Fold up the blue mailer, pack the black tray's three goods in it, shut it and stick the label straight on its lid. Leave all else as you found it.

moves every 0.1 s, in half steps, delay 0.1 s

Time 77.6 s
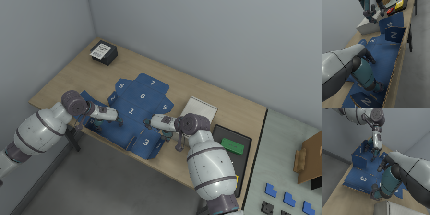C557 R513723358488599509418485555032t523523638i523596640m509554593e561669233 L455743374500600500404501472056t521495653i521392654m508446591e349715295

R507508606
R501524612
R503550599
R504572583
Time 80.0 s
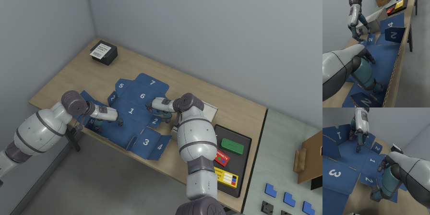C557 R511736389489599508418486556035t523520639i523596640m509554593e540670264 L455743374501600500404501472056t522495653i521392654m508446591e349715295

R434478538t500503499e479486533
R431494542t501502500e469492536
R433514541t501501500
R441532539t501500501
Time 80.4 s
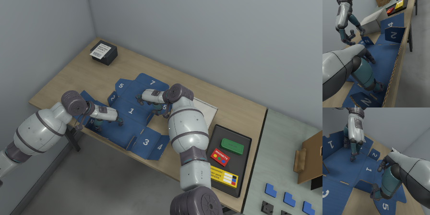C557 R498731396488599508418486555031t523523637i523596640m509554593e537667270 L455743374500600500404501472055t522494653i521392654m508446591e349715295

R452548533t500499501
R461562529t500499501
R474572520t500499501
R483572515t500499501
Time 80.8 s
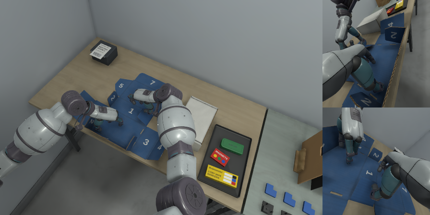C557 R488740401488599507418486555032t523522638i523596640m509554593e527670277 L455743374500600500404501472055t522495653i521392654m508446591e349715295

R493550508t500498501
R498520505t500498501
R506492499
R515460495e542490481
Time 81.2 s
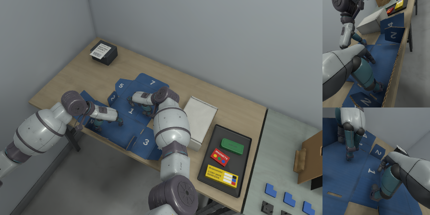C557 R487746402489599507418487555033t523522637i523596640m509554593e521672279 L455743374500600500404500472055t521494653i520391654m508446591e349715295

R536440486e560482472
R549442477500498500500e560480467
R562472471496498497500e546486472
R565502474495496494500e533488481
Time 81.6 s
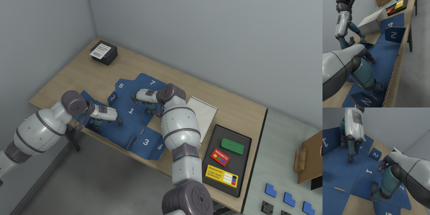C557 R494735398489599508417487555035t524520639i523596640m509554593e531669274 L455743374501600500404501472056t522495653i521392654m508446591e349715295

R565530478489494488500
R557548484486492482500t500501500
R535538493488494486500
hold
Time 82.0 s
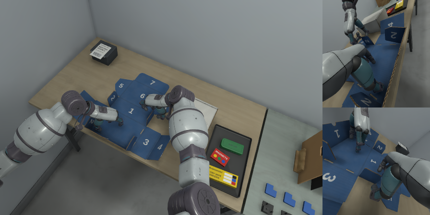C557 R507740393498600501414498552034t524521639i523596640m509554593e535666273 L455743374501600500404501472056t522495653i521392654m508446591e349715295

R502506504499498498500
hold
R501506502
hold
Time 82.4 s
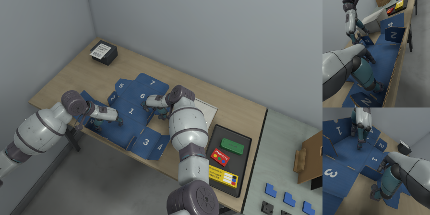C557 R508741393500600501414500551034t524521639i523596640m509554593e534666274 L455743374501600500404501472056t522495653i521392654m508446591e349715295

hold
R500506504t500503495i501496495
Rt500505495i501495495
R499506507i501495496
Ri501496499
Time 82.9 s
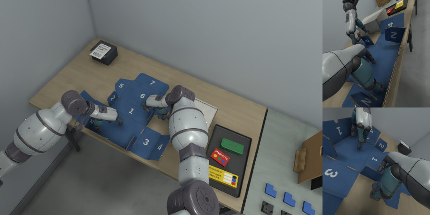C557 R508741393500600500414500551028t524525634i524591636m509554593e534666274 L455743374501600500404501472056t522495653i521392654m508446591e349715295

Ri501495500
Rt501501500i501495500
Rt501502500i501495500
Rt500505500i500495500
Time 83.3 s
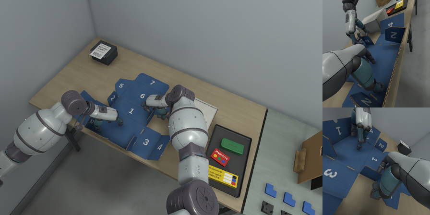C557 R507741393500600500414500551024t524526634i526586635m509554593e534666274 L455743374501600500404501472056t522495653i521392654m508446591e349715295

Rt500505500i500495500
Rt500505500i500495500
Ri501495500
Rt500503500i501495500
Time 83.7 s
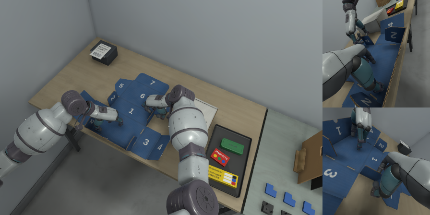C557 R507741393500600500414500551015t524532634i526580635m509554593e534666274 L455743374501600500404501472056t522495653i521392654m508446591e349715295

Rt500503500i501495500
Rt500504500i500495500
Rt500504499i500495500
Rt500504499i501495500
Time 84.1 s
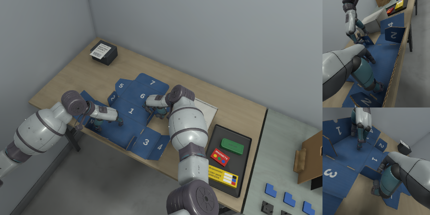C557 R507741393500600500414500551008t524536634i527574635m509554593e534666274 L455743374501600500404501472056t522495653i521392654m508446591e349715295

Rt500504500i501495500
R499504503t500504500i501495500
R497500499502500499500t500504500i500495500
R497494495505500497500t500505500
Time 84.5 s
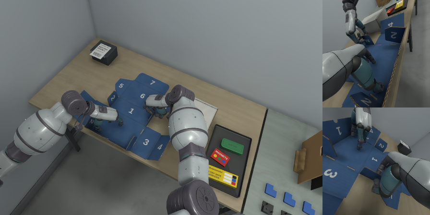C557 R507741393500600501414500551000t524540633i528568636m509554593e534666274 L455743374501600500404501472056t522495653i521392654m508446591e349715295

R495490489506500495500t500505500
R492488484508500494500t500505500
R487486480511500495500t501503498i501496498m500500499
R488488477512500494500t501509494i502489493m500500496
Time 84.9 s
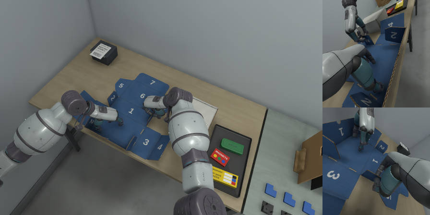C557 R506737390504600506414500551000t524545634i528566636m509554593e539667269 L455743374501600500404501472056t522495653i521392654m508446591e349715295

R484490472514500493500t503516490i504483488
R482492469514500493500t503518489i504481487m500500496
R480494465514500493500t503518490m500500496e538504447
R481498463514500493500i504481487m500500496
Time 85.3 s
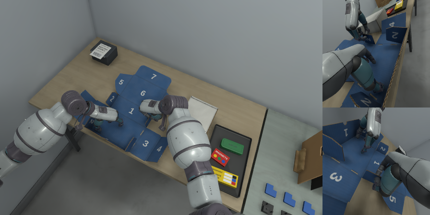C557 R503734385509598517414499551000t525546632i528565635m509554589e547669259 L455743374501600500404501473056t522496653i523392654m508446591e349715295

R479504463514500493500m500500496
R478510462514500493500m500500496
R476518463513500491500
R477526464513498491500m500500496
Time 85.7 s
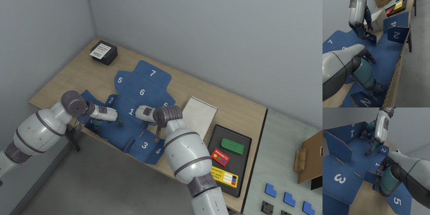C557 R499732378515595528414498551000t524546632i528565635m509555583e553670248 L455743374501600500404501473057t521497652i523393654m508446591e349715295

R480536465513498491500
R482542469513498491500
R489544479508500494500t503518491i504482488m500501498
R496542493 L497530504
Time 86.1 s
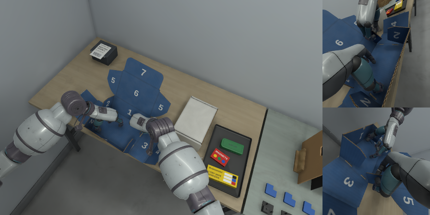C557 R495735371520590538414498551000t524546632i528564635m509555580e555673239 L455743373501600500404501473057t521496652i522392654m508446591e349715295

R505542504500500500500 L497492504
R506544508499500498500 L499448507501502497500
R507542505 L503406510501516497500e501476542
L504388512500530500500i500499500m500500502e509460565
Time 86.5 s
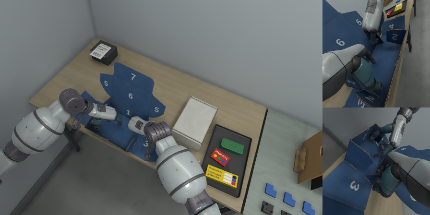C557 R494737371521589540414498551000t523545632i528564635m509557577e555676237 L454737374501600500403501474053t521492653i521392655m508446591e348714296

L494408514498540501500e505454572
L480428526497546499500e495452570
L458456537495546496500e484456557
L443474542495546491500t500501500e478462545
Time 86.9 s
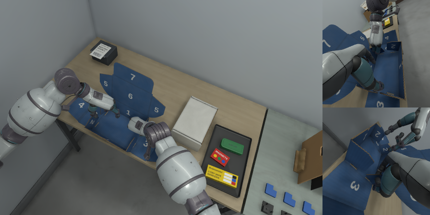C557 R494737370521589540414498551000t523545632i528564635m509557577e555676237 L452718377502600501400502502053t521492653i521392655m508446593e348706310

L431490546495546489500e476464537
L429494550495546489500e482464539
L430496552495544489500
L432498548495542491500
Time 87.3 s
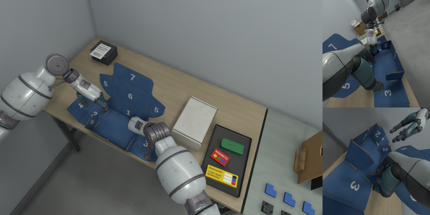C557 R494737370522589540414498551000t523545632i528564635m509557577e555676237 L438715385510599497406510533054t521493653i521391655m508446593e344699318

L456500533497528495500
hold
hold
hold
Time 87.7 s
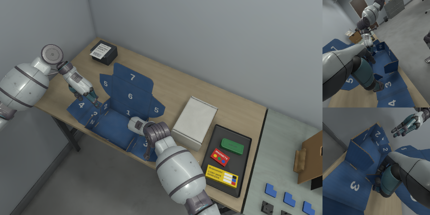C557 R494737370522589540414498551000t523545632i528564635m509557577e555676237 L431714390513599494413514547054t521493653i521391655m508446593e343693323

L502504504
hold
hold
L504508507
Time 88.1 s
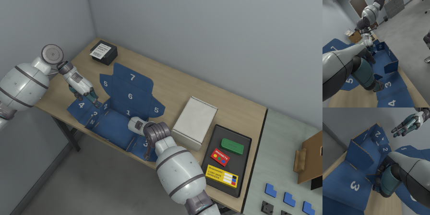C557 R494737370522589540414498551000t523545632i528564635m509557577e555676237 L431714390512599494413514547054t521493653i521391655m508446593e343693323

L505508509
hold
hold
hold
R504530503505500497500
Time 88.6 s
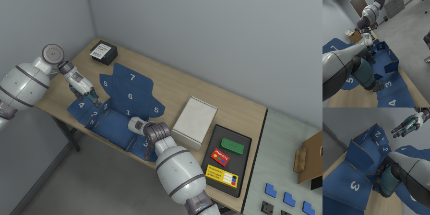C557 R494737370522589540414498551000t523545632i528564635m509557577e555676237 L431714391512599494413514547054t521493653i521391655m508446593e343693324

R499530498512500494500
R497530495518500491500
R497530495518500491500 L502504504
R497530495517500489500
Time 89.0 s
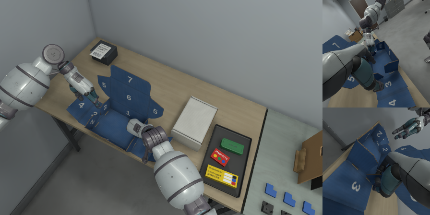C557 R493738370525584548414497551000t523545632i528564635m509557577e555679233 L431714391512599494413514547054t521493653i521391655m508446593e343693324

R498528496515500490500
R501526497510500493500
hold
hold
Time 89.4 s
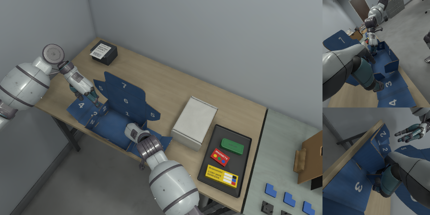C557 R493739368531576557414497550000t523545632i528564635m509556577e553684227 L431714391512599494413514547054t521493653i521391655m508446593e343693324

R505518504498500501500
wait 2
Lt506497501i500496500m500500501
Lt536479500i502481497m499500518
Lt564448485i507456485m497464555
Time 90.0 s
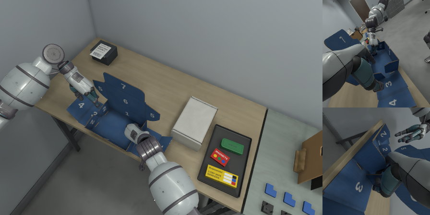C557 R493739368531576558414497550000t523545632i528564635m509556577e552685227 L431714391512599494413514547054t522492653i521391655m508446593e343693324

Lt564420463i510445473m497399553
Lt528408445i511456473m499374517
Lt491425450i510476481m501404483
Lt479457470i507489490
